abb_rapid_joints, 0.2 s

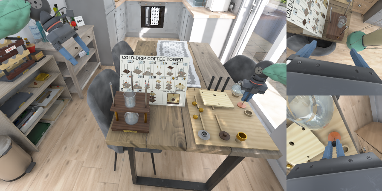R joints 84 77 -99 90 88 -75 42, 714 -684 66, 0 0 -100, -47 -88 0, 13. L joints 90 55 -75 105 118 -83 -49, 737 203 379, -10 -52 -85, -98 19 1, 110. Torso joints 641. Base. Camera 146 -10 648, 75 -7 -66, -9 -100 0
T_ROB_R: MoveAbsJ [84.4,76.8,-99.3,90.2,88.4,-75.0,41.9], vmax, fine, tool0;
T_ROB_R: g_MoveTo 12.9;
T_ROB_L: MoveAbsJ [89.6,54.7,-75.1,104.9,117.7,-82.9,-48.8], vmax, fine, tool0;
T_ROB_L: g_MoveTo 110.0;
Set_torso [640.6];
Set_base [0.0,0.0,0.0];

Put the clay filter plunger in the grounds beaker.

T_ROB_R: MoveAbsJ [85.0,77.1,-98.7,90.8,88.4,-76.1,42.2], vmax, fine, tool0;
T_ROB_R: g_MoveTo 8.6;
